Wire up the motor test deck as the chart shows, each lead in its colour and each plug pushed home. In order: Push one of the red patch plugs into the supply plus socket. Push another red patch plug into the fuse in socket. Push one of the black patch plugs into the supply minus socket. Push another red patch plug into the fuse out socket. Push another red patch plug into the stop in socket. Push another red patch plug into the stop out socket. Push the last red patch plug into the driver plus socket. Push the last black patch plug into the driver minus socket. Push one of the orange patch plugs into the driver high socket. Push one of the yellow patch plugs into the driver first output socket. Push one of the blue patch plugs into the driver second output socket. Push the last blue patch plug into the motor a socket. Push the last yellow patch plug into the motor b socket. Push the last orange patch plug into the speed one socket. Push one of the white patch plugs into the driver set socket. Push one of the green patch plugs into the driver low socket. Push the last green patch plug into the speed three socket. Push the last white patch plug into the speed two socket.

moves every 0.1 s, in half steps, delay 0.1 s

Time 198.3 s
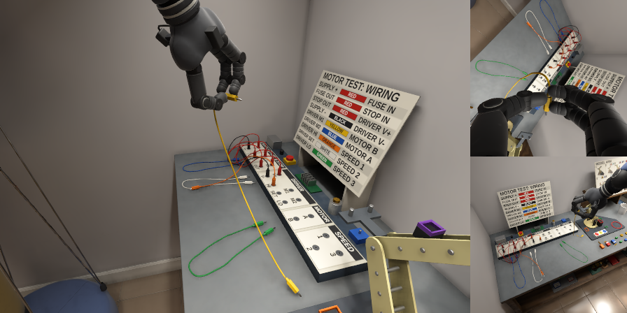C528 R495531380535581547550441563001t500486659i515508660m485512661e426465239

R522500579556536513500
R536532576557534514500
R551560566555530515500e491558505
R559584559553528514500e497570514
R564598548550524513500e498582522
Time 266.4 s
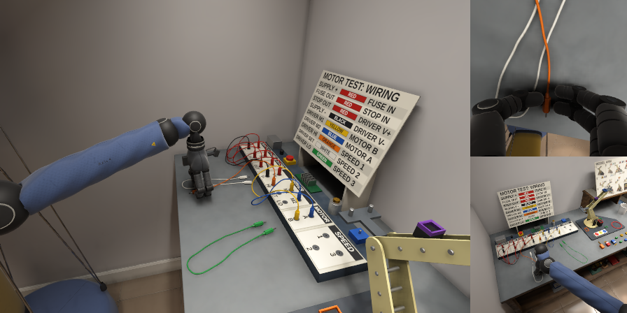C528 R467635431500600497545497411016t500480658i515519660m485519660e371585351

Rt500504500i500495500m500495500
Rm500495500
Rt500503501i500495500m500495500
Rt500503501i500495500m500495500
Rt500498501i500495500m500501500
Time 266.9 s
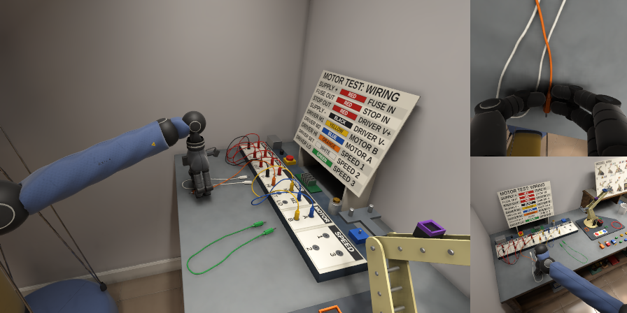C528 R467635431500600497545497411008t500483658i515513660m485514660e371585351

Ri500495500m500501499
Ri500495500
Ri500495500
Ri500495500
Ri500495500
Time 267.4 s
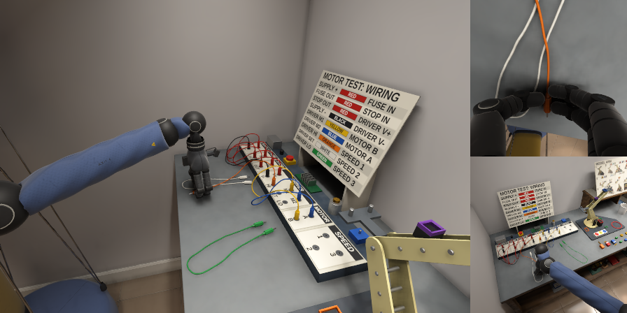C528 R467635431500600497545497411006t500482658i515508660m485514660e371585351

Rt500502500i500499499m500499500
Rt500504499i500498498m500497499
hold
hold
hold
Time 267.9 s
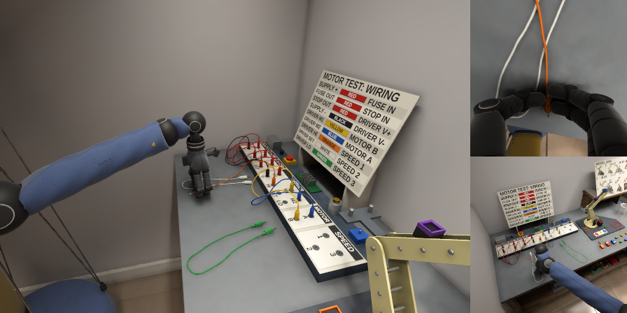C528 R467635431500600497545497411005t500483658i515507660m485514660e371585351

R498492501
R500480500
R508452493499502498500t500503499
R518428485500506496500t500503499i500497499m500498499
R529422476507522484500m500497499
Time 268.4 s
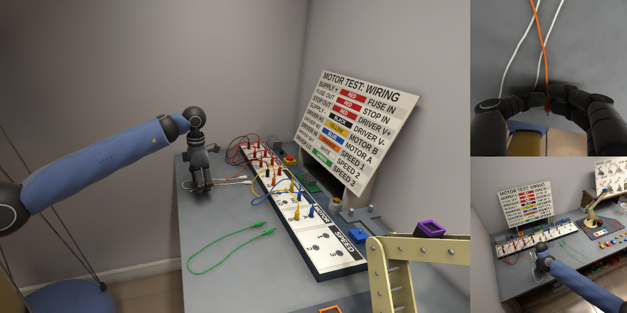C528 R468629430501600496544496410003t500484658i515507660m485513660e373585349

R540434470511540472500t500504499
R553442458513548461500i500496498m500496499
R566442449511548455500t500505498i500495497m500496498
R578446440506542455500t500506498i500494497m500495498
R586450435504534454500t500506497
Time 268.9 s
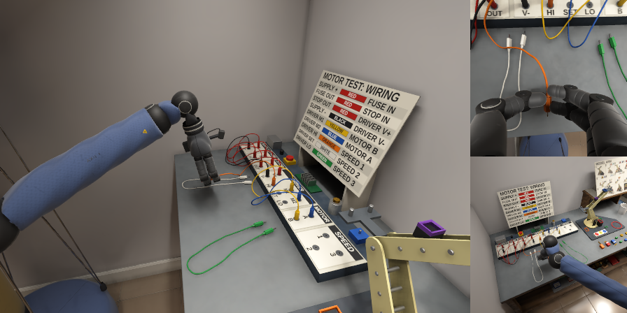C528 R481614421526597501513497401002t500485658i515507660m485513660e380582333

R591458431500526455500t500506497i500493497m500494498
R591464431498518456500t500507496i500492496m500493497
R595466429496510456500
R593472430496504456500t500508496i500491495m500493496e511476440
R593478430496498456500t500509495m500492496e481494450
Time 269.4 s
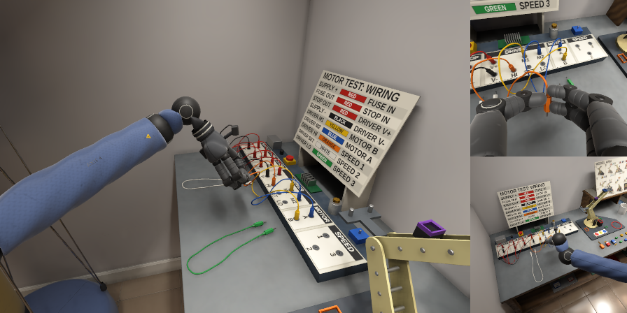C528 R509602401563577492489498401001t500485658i515506661m485512660e398569308

R593484430496492456500e459506456
R594492427495484455500t500510495i500490495e448508447
R595498425497476452500e456494429
R592508428498468451500t500511494i500489493m500491495e467478414
R582512434503462452500e483464412
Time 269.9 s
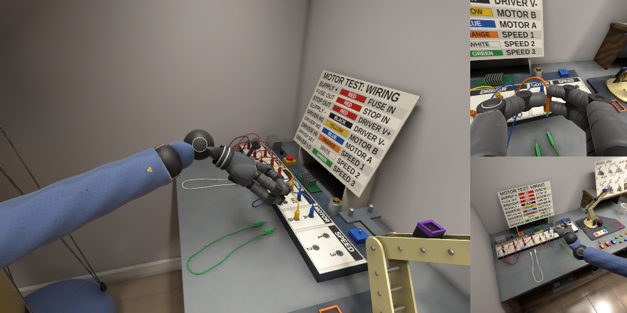C528 R537599383588547499500498400001t500486659i515506662m485512660e393567293

R570518443504456455500t500512493i500488492m500490494e501452414
R557522452506454461500e518448429
R547528460508454465500e525458454
R538532466511454468500t500513492i500487492m500489494e529472480
R530538473510460475500e531488507
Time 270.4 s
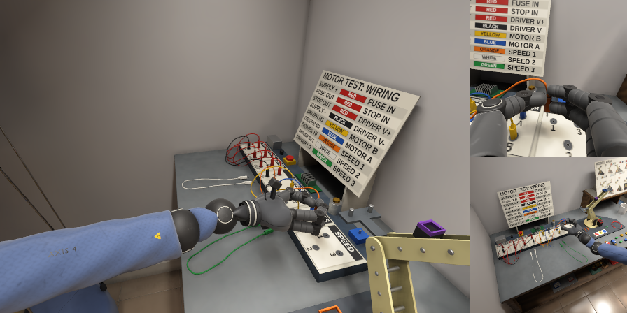C528 R553603372594515531532497405001t500486659i515506662m485512660e395556275

R520548479505476485500t500514491m500488493e523502527
R513548489
R505528496i500487491
Rt500512493i500488493m500490495
hold
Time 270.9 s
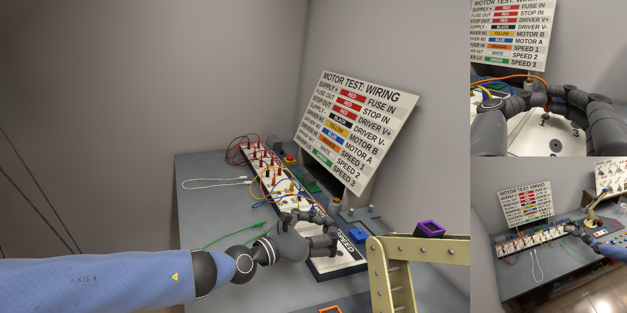C528 R559613368588502548548497413001t500486659i515506662m485512660e399556279

Ri500488492m500489494
R501498502501500502500
R509502507503500503500
R515506511504500505500i500488493
R511508511503500503500
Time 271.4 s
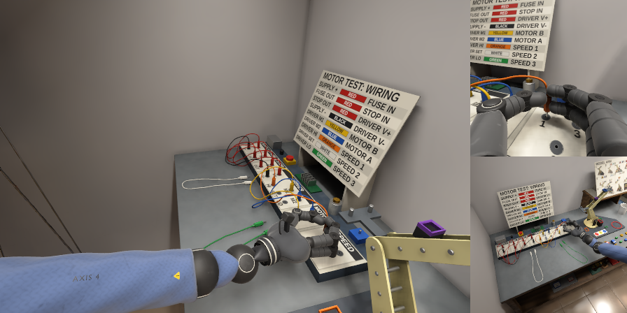C528 R560614369587503548548499413001t500486659i515506661m485512661e400556280

R503508503
R498510501
R497508499
hold
Rt500514492i500488492
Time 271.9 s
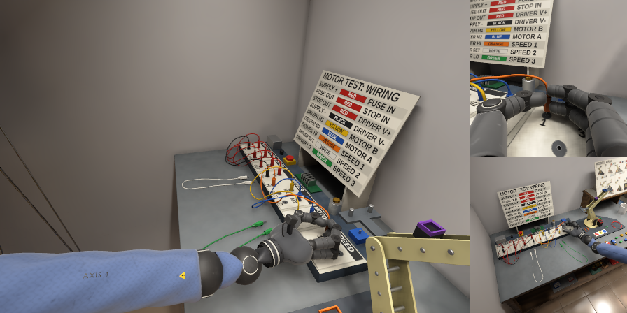C528 R562617369587503548548500413001t500486659i515506662m485512661e401558284

Rt500515491i500486491m500487493
Rt500517490i500485490m500486492
R496500501t500517489i500484490
R496506501m500485491
R496510501t500518489
R496514501
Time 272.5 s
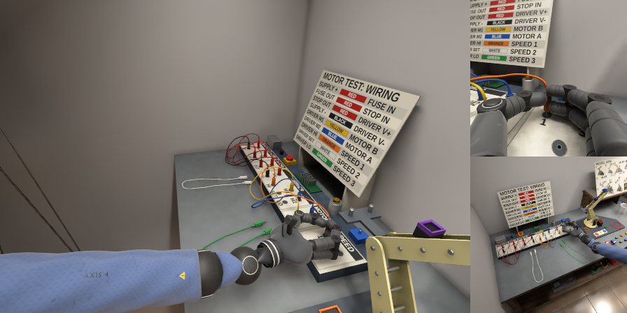C528 R562617369587503548548500412000t500486659i515505661m485512661e401558284

R496514501
R496518500
R496524500
R496528501
R496524501
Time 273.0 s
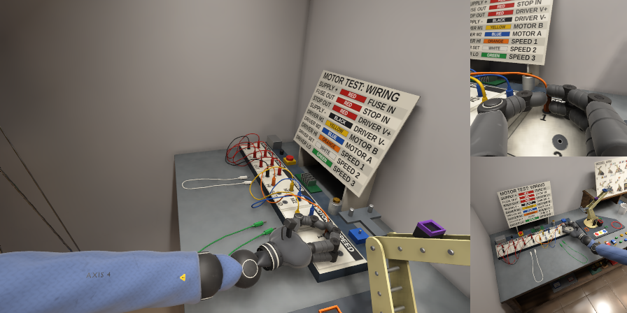C528 R562620369587503548548500413000t500486659i515505662m485511661e401559287

hold
hold
R496512501
R496502501500500500500
R496498501t500512492i500491493m500490494
